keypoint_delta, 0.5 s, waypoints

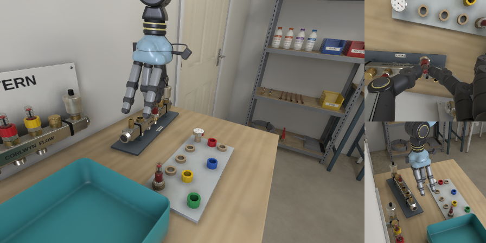R -69 208 556, 0 100 0, -34 0 -94, 9, tips 0 -17 175, 30 103 174, 0 15 178, -30 104 173. Camera 378, 3 45 89, 100 -7 0

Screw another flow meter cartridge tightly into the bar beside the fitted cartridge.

R479489548481500491519500510t500510496i500505497m500483493r500503498
